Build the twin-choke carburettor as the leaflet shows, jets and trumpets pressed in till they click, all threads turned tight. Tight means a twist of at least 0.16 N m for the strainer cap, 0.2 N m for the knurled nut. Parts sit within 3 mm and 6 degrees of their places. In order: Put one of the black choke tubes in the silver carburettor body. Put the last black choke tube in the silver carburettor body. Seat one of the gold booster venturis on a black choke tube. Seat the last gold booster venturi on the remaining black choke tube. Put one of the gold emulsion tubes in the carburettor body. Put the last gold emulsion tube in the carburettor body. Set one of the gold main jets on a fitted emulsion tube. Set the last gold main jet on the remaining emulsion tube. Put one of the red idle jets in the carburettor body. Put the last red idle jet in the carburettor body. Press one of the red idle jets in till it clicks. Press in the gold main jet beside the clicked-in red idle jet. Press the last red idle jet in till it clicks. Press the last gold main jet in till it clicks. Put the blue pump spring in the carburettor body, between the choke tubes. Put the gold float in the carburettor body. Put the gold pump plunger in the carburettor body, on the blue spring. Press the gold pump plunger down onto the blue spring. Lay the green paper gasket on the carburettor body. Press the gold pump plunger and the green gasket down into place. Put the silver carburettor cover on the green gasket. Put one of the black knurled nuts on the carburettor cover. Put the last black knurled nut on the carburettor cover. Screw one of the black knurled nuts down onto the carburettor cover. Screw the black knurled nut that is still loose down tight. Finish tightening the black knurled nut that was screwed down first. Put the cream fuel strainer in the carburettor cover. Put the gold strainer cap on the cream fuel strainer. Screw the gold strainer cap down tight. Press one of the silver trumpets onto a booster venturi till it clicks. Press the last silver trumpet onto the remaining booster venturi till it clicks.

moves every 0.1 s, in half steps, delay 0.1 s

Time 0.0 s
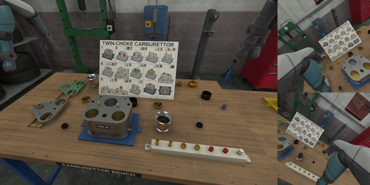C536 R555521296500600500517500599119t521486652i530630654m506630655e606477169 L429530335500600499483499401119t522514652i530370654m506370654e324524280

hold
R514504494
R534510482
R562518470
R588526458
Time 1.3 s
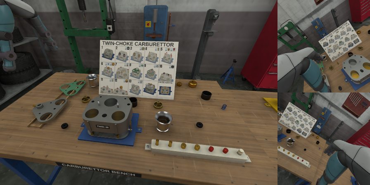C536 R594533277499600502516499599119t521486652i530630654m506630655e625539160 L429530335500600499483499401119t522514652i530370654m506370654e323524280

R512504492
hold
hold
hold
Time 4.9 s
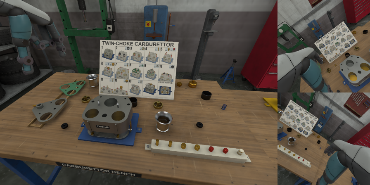C536 R590536281500600500515500599119t521486652i530630654m506630655e625558178 L437535339500600499474499404069t522505654i522386655m508446593e327526283

R419534567501494501500e488522583 L582564552501526499500t499490500i499511500
R412536572501494501500e482520589 L590570556501530499500t499490500i499511500
R408536570501494501500e480516589 L592570556503532497500t500489500i500505500
R405536571501494501500e477512589 L591568554503532497500t500490500i500505500
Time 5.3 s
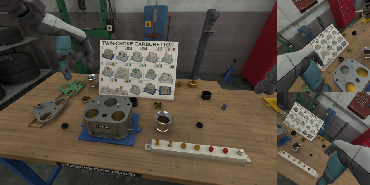C536 R572544295500600500511500599119t521486652i530630654m506630655e622561195 L454549350500600499455499411050t521493653i521400655m508446593e337532291

R406536569501494501500e470514591 L591570554503530497500t500490500i500503500
R408536570501494501500e460526599 L592570556503530497500t500496500i500508500m500500499
R409538572501494501500e454530596 L594570557503530497500t502480498i503524496m500500496
R409536572501494501500e451528593 L591570554504530498500t501500500i500500499m500501500
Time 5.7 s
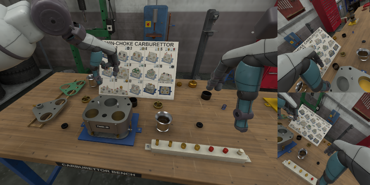C536 R552551310499600500507500600119t521486652i530630654m506630655e616565216 L474563361501600499436500423037t521483653i521406655m508446593e351540300

R410534567501494501500e450524586 L579572546504530498500t500500499i500495500m500500501
R417532560501494501500 L564576536503528497500t499507501i498487502
R436524548 L538586523503528497500t499502500
R456516531501498499500 L516594512503526497500e507554498
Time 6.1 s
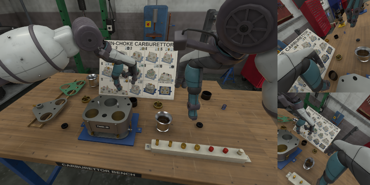C536 R535558324499600499503501600119t521486652i530630654m506630655e605570235 L489579370501600500421501438035t521480653i522405655m509446593e366549305

R478506515 L504582504503520497500
L500556500503514497500
L500530497
L500510500500502500500
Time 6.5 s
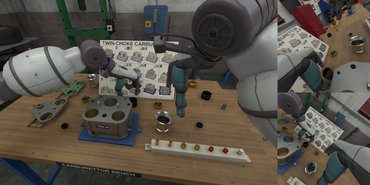C536 R530560327500600500503500600119t521486652i530630654m506630655e601571240 L491594371503600501414503450035t521480653i521404655m509446593e367558305

L500500500
L500500500
L501502501
L513510506
L522520512
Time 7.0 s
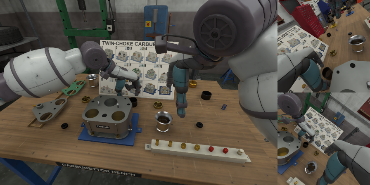C536 R530560327500600500503500600119t521486652i530630654m506630655e601571240 L491594371503600501413503450035t521480653i521404655m509446593e367559305

L516530509
L506532503t500497500i500503500
L499522501t500494500i500506500
Li501506500
